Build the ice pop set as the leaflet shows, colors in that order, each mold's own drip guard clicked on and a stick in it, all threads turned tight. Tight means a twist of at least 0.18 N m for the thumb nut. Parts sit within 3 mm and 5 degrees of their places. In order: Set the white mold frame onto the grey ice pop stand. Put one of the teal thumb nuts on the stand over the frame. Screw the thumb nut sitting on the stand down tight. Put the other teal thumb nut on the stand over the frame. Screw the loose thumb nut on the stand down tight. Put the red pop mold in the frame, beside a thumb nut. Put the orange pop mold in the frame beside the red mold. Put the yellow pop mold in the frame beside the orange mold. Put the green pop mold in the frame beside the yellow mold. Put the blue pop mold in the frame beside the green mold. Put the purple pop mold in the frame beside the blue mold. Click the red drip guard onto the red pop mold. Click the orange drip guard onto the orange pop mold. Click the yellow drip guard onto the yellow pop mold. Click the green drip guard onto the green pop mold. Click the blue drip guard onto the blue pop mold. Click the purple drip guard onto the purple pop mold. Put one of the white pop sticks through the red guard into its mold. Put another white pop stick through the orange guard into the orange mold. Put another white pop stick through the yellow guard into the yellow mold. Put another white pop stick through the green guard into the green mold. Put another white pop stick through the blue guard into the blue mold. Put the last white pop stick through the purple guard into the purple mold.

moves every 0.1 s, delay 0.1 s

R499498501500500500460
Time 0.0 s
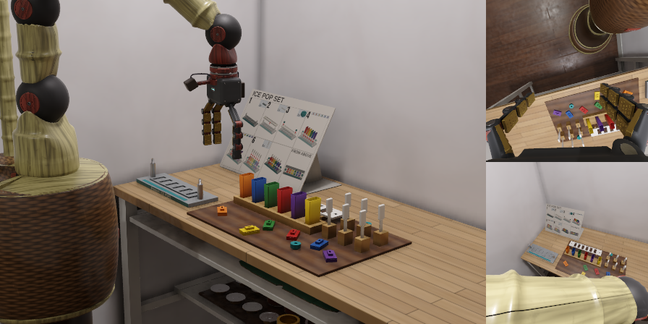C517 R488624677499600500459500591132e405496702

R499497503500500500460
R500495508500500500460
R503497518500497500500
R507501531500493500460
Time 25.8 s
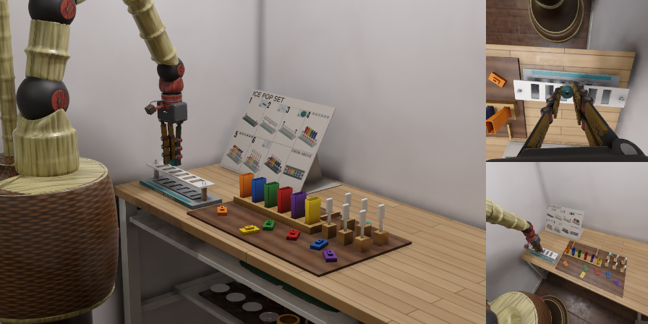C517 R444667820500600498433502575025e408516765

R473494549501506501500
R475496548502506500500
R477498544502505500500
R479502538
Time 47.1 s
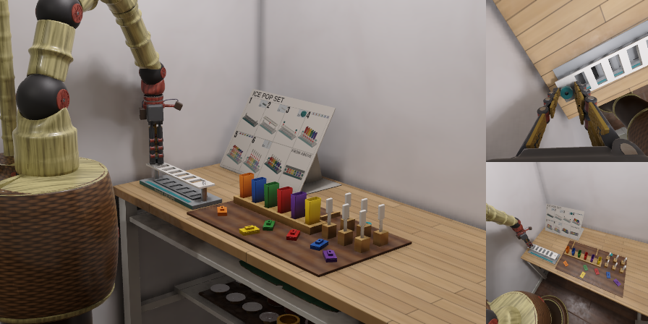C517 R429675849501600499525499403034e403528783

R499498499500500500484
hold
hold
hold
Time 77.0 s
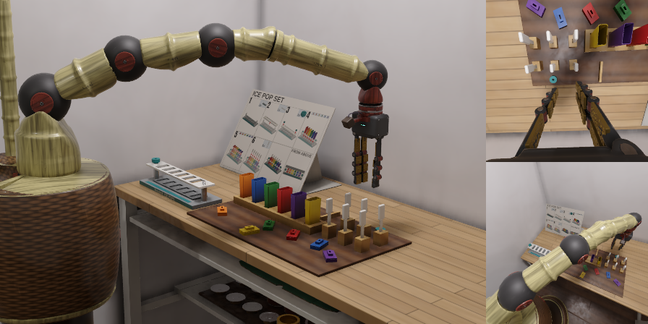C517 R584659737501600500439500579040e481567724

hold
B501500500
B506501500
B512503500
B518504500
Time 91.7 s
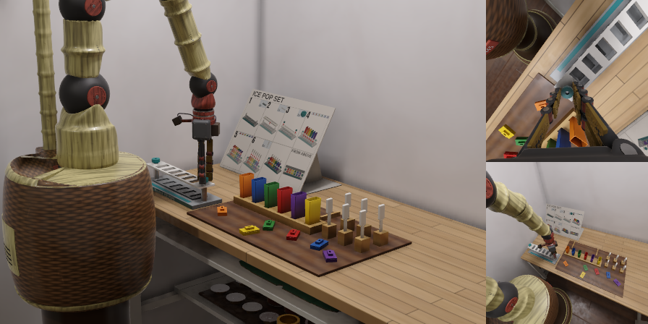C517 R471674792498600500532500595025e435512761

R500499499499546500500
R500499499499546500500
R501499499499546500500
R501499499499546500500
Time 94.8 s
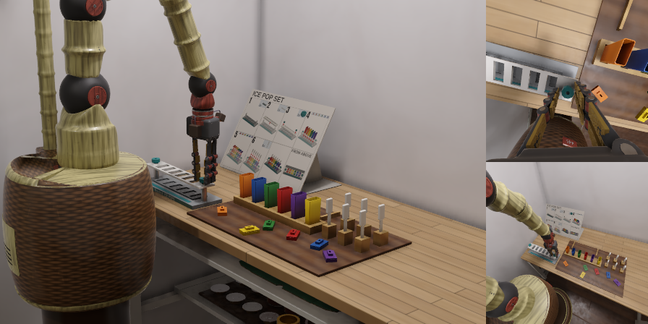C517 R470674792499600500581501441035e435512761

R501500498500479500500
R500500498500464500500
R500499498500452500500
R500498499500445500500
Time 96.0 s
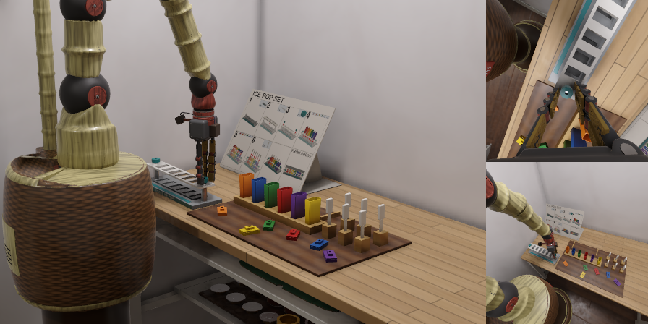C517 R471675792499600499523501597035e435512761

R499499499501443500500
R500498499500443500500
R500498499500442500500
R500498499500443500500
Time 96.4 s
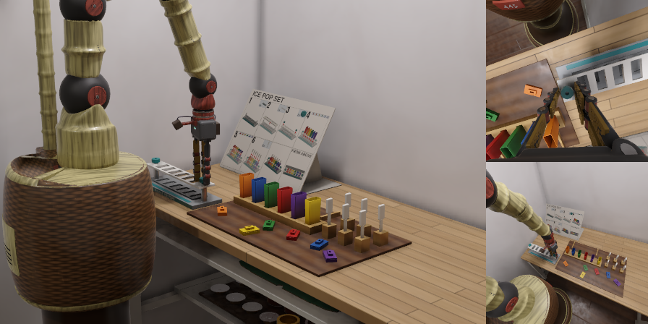C517 R471675792499600499445500584035e435512761

R500499499501443500500
R500498499501443500500
R499498498501443500500
R499498499500443500500
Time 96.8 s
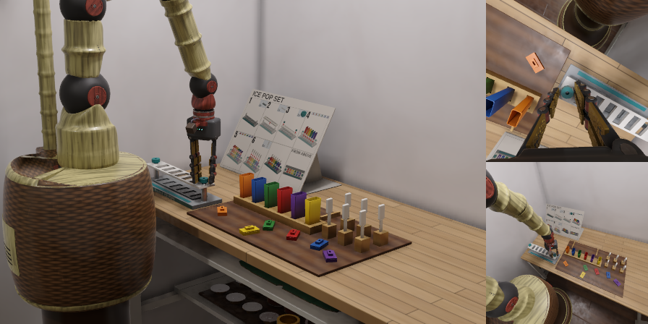C517 R471675792499600500402499518035e435512761

R499499499500442500500
R500499499501442500500
R500499498501443500500
R500498498501443500500
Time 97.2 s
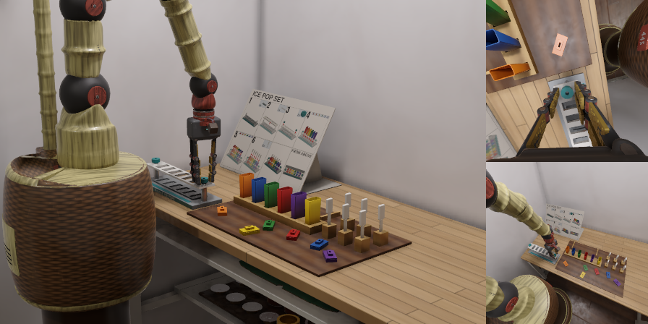C517 R471675792498600500419498441035e436512761

R499498499501443499500
R499498499501443499500
R499499499500443500500
R500499499500451500500
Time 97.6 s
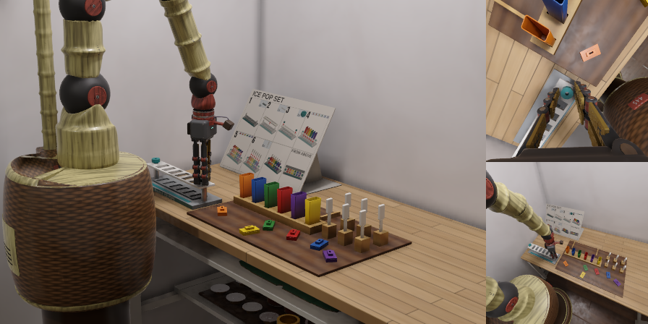C517 R471675792499600500486500401035e435512761

R500499499500463500500
R500498499501479500500
hold
R499498498500499500500
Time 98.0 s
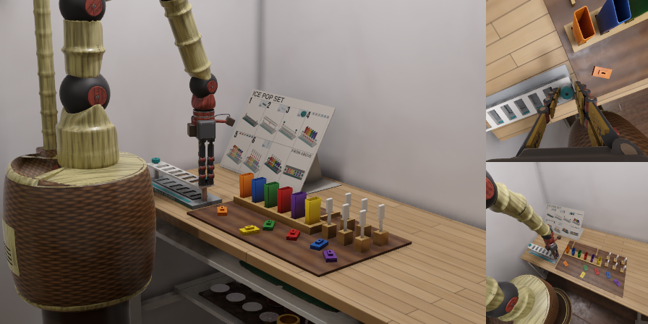C517 R471675792499600500531500405035e435512760

R499499499500500500483
hold
hold
R500498498
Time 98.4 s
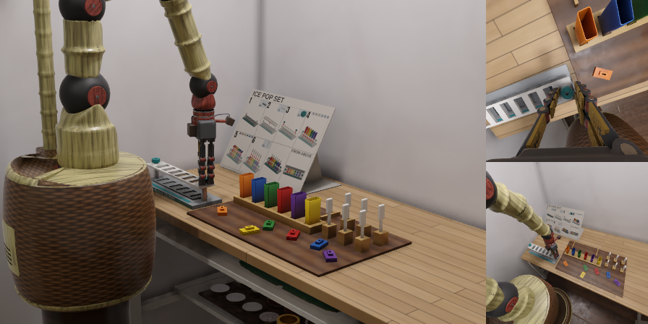C517 R471675792499600500531500405035e435512761

hold
hold
hold
hold
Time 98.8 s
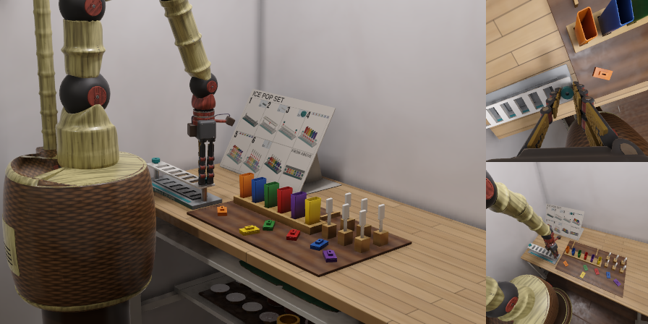C517 R471675792499600500531500405026e435512761

R499498498500501500500
R499498498500509500500
R499498498500521500500
R499498498500536500500
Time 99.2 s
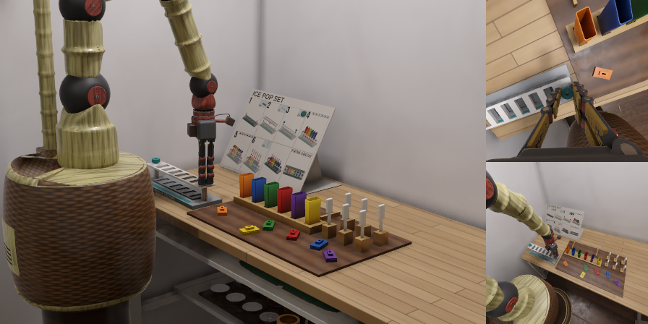C517 R471675792499600500523500403026e435512760

R499498498499549500500
R499498499499556500500
R499498499499557500500
R499498499499557500500
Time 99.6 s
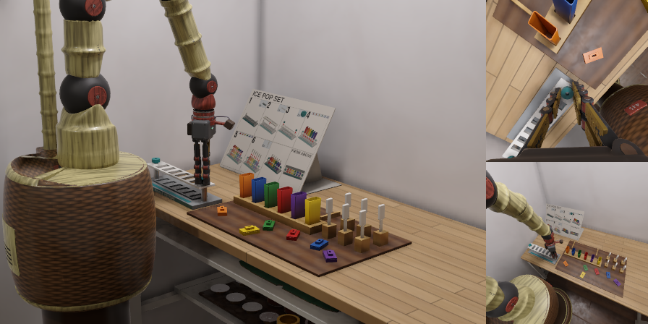C517 R471675792499600500457499410026e435512761

R499498499500557500500
R499498499500558501500
R499498499500558501490
R499498500500558500500
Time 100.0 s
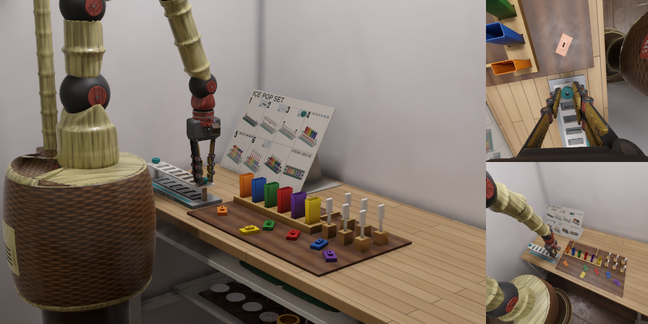C517 R471675792499600500405499469025e435512761

R499498500500557500500
R500498500500557501500
R500498500500558501500
R500498500500558500500
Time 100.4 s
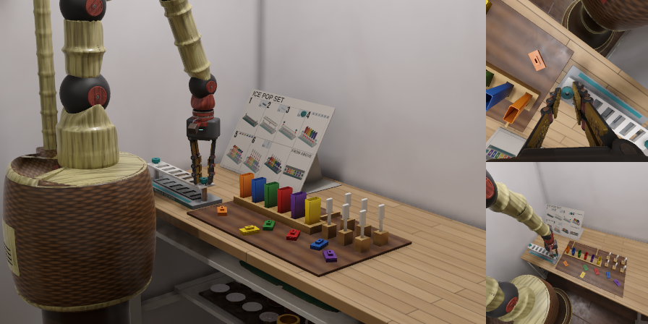C517 R471675792499600499412499547025e436512761

R500498500500558500500
R500498500500557500500
R500498500500557500500
R501498500500558500500
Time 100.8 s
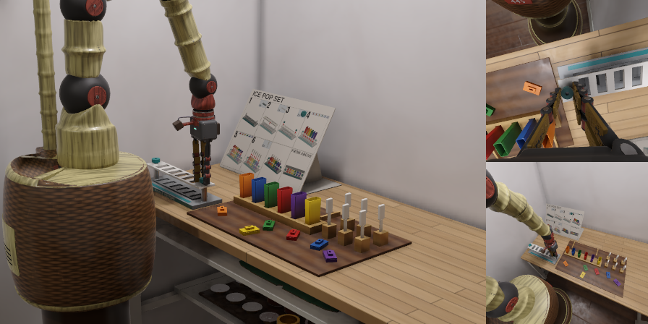C517 R470675792499600500473500596025e436512761

R501498500499558500500
R501498500499558500500
R501498499499557500500
R501498499499558500500
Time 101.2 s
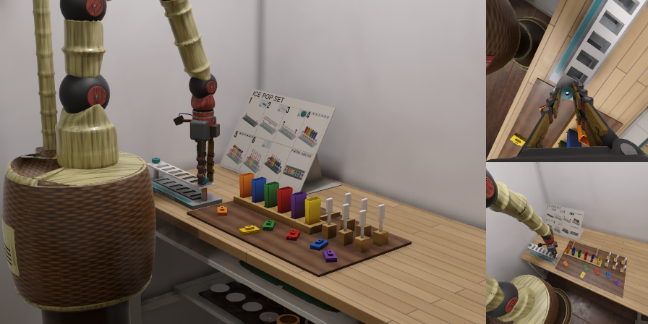C517 R470675792499600500552501586025e436512761

R501498499499558500500
R501498499499558500500
R501498499499557500500
R501498498499557501500
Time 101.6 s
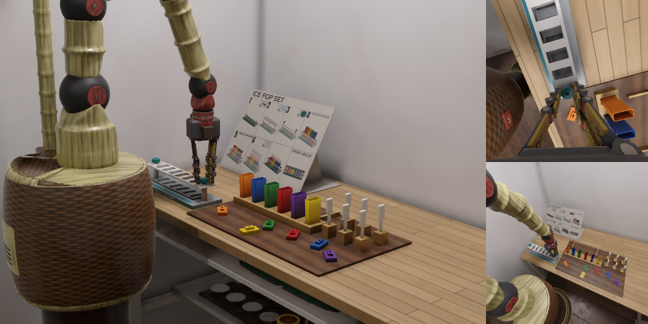C517 R470675792499600500598501521025e436512761

R500498498499557501500
R500498498499549500500
R500498498500537500500
R500498498500521500500
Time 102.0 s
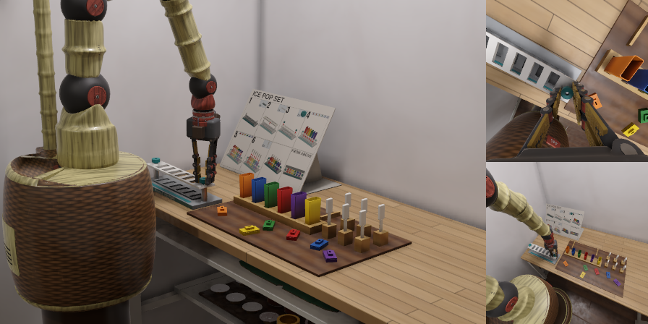C517 R471675792499600500587501451025e436512761

R500498498500509500500
hold
hold
R500498498500499500510
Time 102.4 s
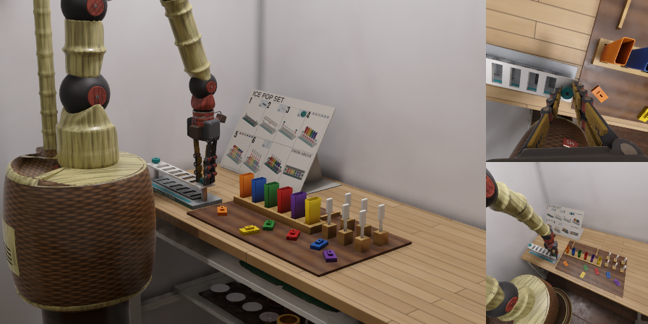C517 R471675792499600500580501440025e436512761

R500498498500499500509
hold
hold
hold
hold
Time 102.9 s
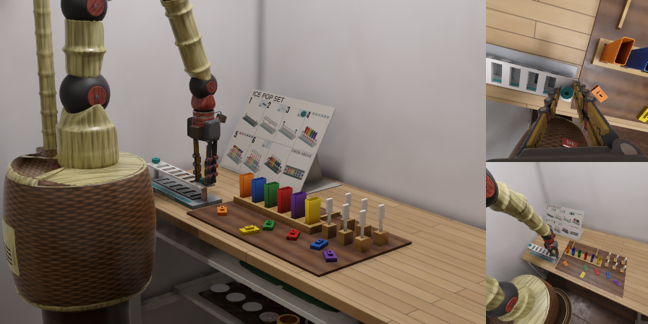C517 R471675792499600500580501440034e436512761

hold
R499499499500491500500
R499498499500479500500
R500498499500464500500
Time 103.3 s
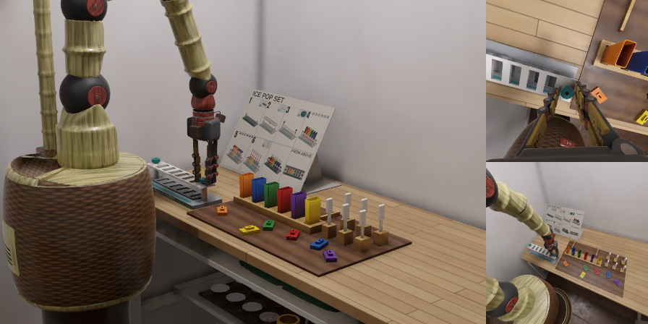C517 R471675792499600500587501451034e436512761

R500498499500452500500
R500499499500445500500
R499499499501443500500
R499499498501443500500
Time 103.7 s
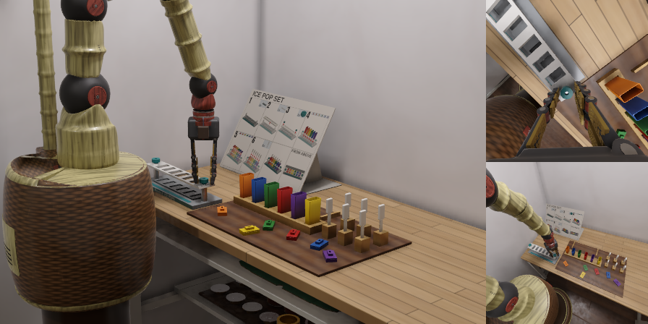C517 R471675792499600499598501522034e436512761

R499498498501443500500
R500498498500442500500
R500498499500442500500
R500499499500443500500
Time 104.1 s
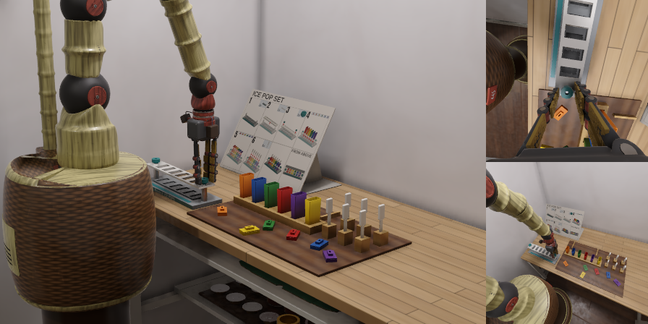C517 R471675792499600499551501586034e436512761

R499499499500443500500
R499499498500443500500
R499498499501443500500
R500498499501443501500
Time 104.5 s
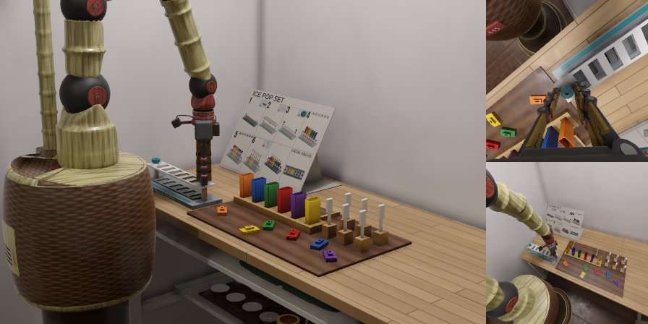C517 R471675792499600499474500597034e436512761

R500498499500443500500
R500499499500442500500
R499499499501442500500
R499499498501443500500
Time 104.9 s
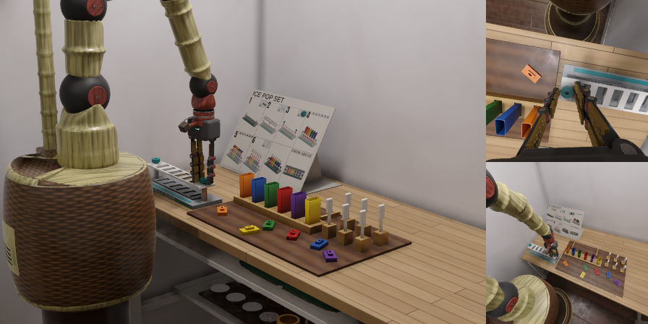C517 R471675792498600499412499548034e436512761

R499498498501443500500
R499498498500443500500
R500498499500443500500
R500499499501443500500
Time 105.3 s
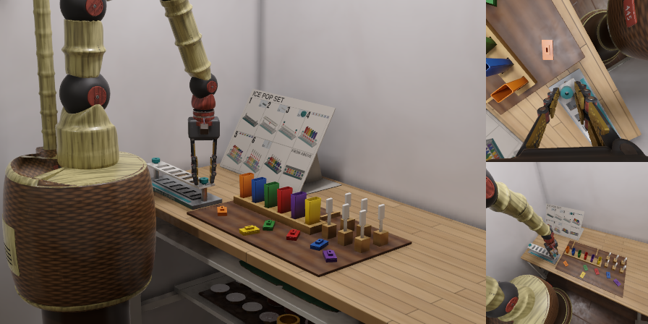C517 R471675792498600499405498470034e436512761

R500499499501442500500
R500498499501442500500
R499498499501443499500
R499498499501443500500
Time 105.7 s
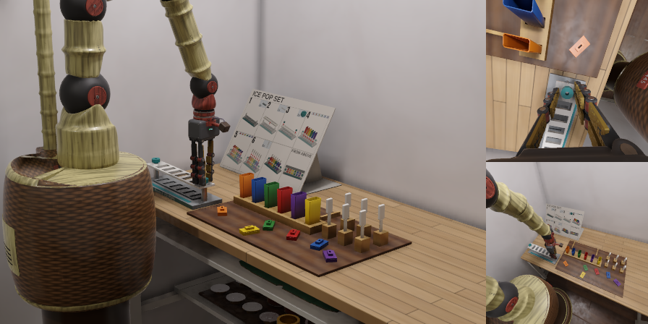C517 R471675792499600500456499410034e436512761

R499499499500444500500
R500498499500452500500
R500499499501463500500
R500498498501478500500
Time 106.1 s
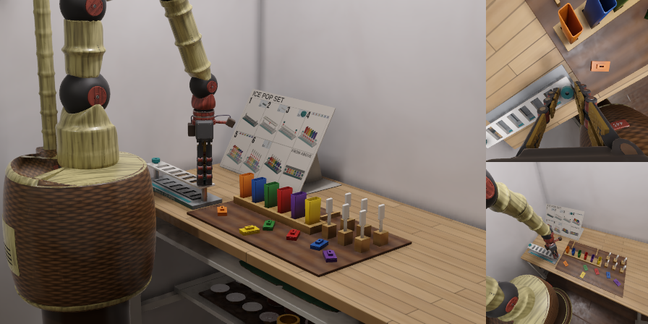C517 R471675792498600499522500402034e436512761

hold
hold
R499499499500500500484
hold
hold
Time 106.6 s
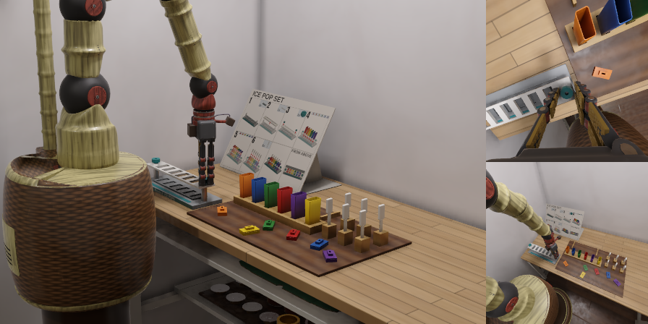C517 R471675792498600499530500405034e436512761

R500498499
hold
hold
hold
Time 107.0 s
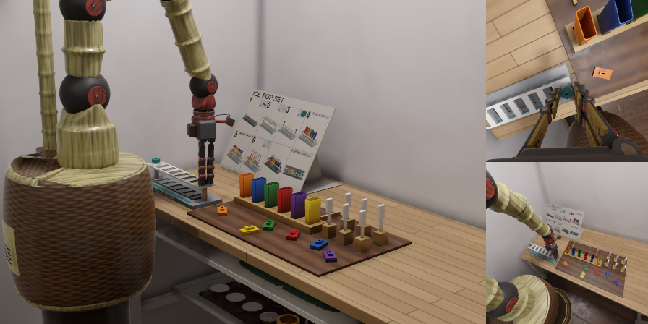C517 R471675792498600499530500405026e436512761

hold
R499498498500501500500
R499498498500510500490
R499498498500521500500
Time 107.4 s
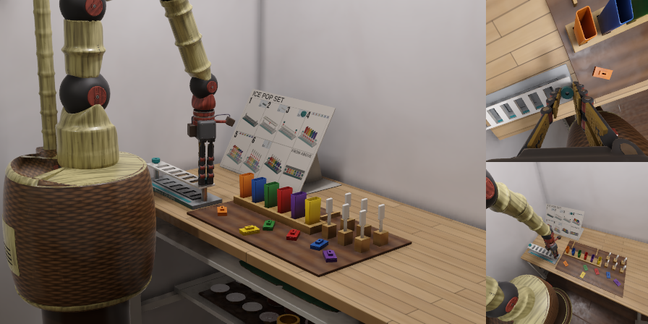C517 R471675792498600499529500404026e436512761

R499498498500536500500
R499498499499548500500
R499498499499555500500
R499498499499557500500
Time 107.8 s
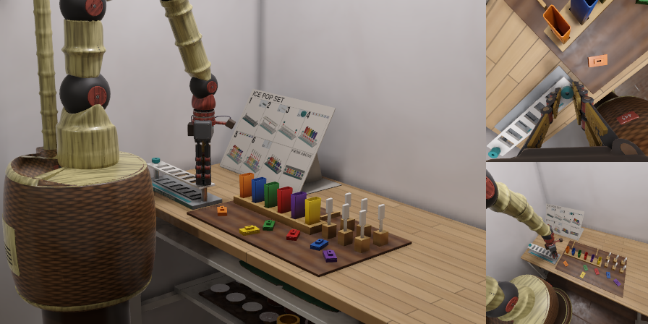C517 R471675792499600500475499403025e436512761

R499498499499557500500
R499498499499557500500
R499498499499557500500
R499498499500557501500
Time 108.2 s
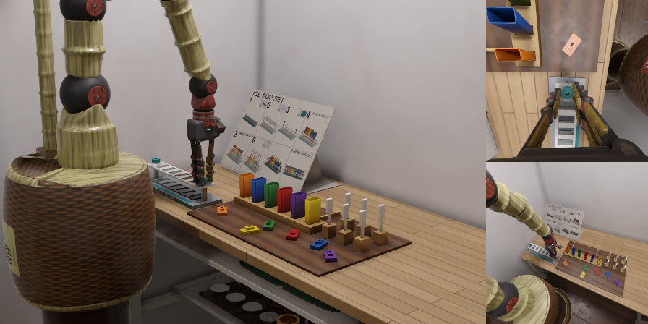C517 R471675792499600500413499451025e435512761

R499498499500557501500
R499498499500558501500
R499498499500558501500
R499498500500557501500
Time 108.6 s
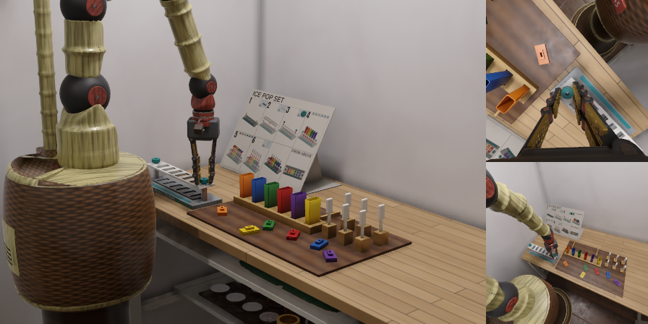C517 R471675792499600500404499529025e436512761

R499498500500557501500
R500498500500557501500
R500498500500558501500
R500498500500558500500
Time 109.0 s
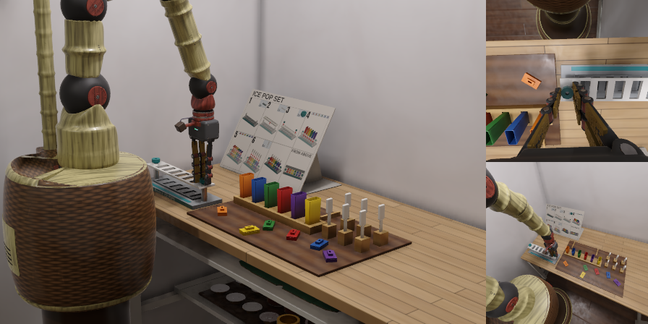C517 R471675792499600500454500589025e436512761

R500498500500557500500
R500498500500557500500
R500498500499557500500
R500498500499557500500
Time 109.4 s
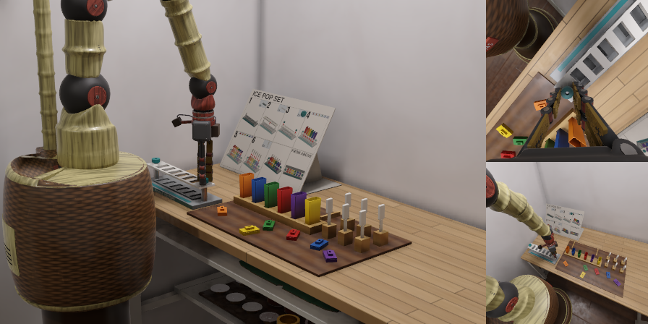C517 R471675792499600500533500594025e436512761

R500498500499557500500
R500498499499558501500
R500498499499558501500
R500498499500557501500
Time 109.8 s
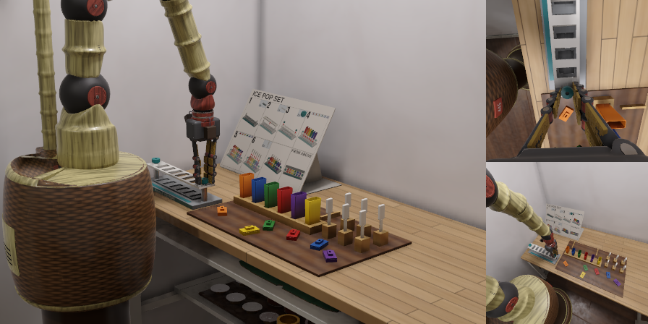C517 R470675792499600500591501542025e436512761

R500498499500557501500
R500498499499557501500
R500498499499549501500
R500498499500537501500
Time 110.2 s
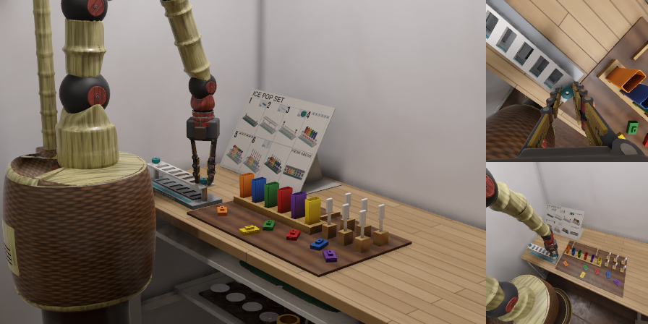C517 R471675792499600499593501464025e436512762

R500498499500521500500
R500498498500509500500
hold
hold
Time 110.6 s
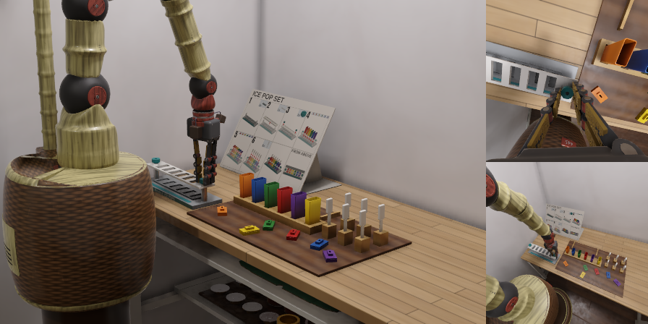C517 R471675792499600499581501441025e436512762

R500498498500499500510
R500498498500499500509
hold
hold
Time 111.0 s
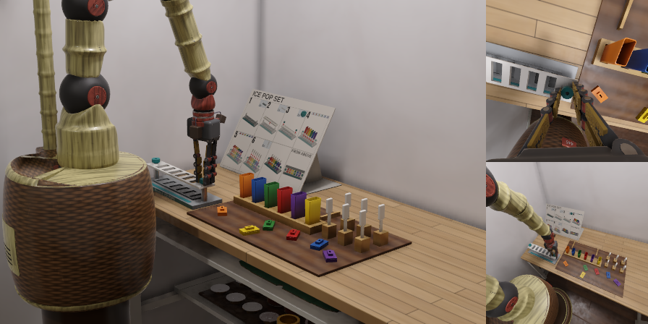C517 R471676792499600499581501441028e437512762

hold
hold
hold
R499499499500491500500
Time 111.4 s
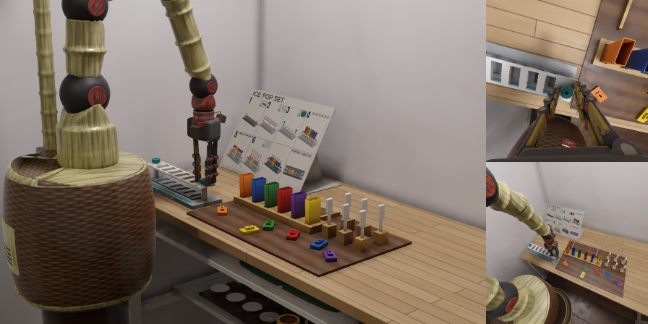C517 R471675792499600499581501441034e436512762

R499499499500479500500
R500499499501464500500
R500498499501452500500
R500498499501445500500
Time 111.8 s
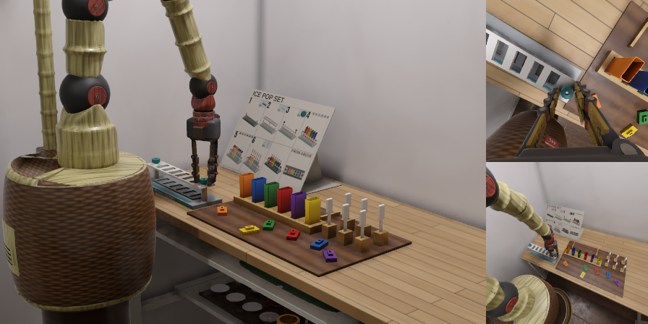C517 R471675792499600500599501483034e437512762

R499498499500443500500
R499499499500443500500
R500499499501443500500
R500498499501443500500
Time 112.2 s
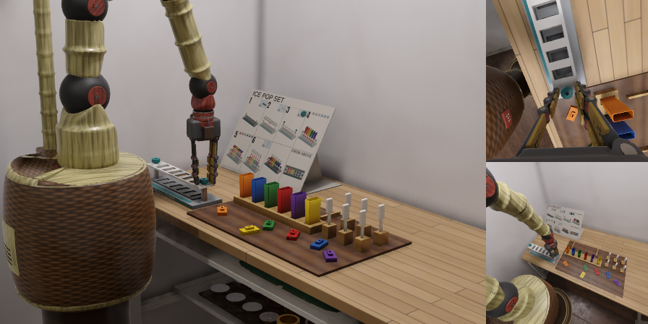C517 R471676792499600499581501559034e436512762

R500498498501442500500
R499498498500442500500
R499499499500443500500
R500499499500443500500
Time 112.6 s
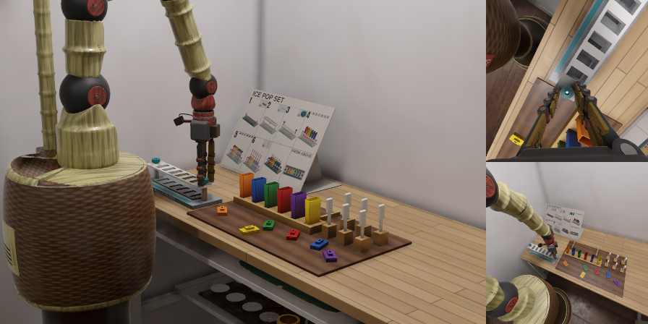C517 R471675792499600499513501599034e436512762

R500499499501443500500
R500498498501443500500
R499498499501443500500
R499498499500442500500
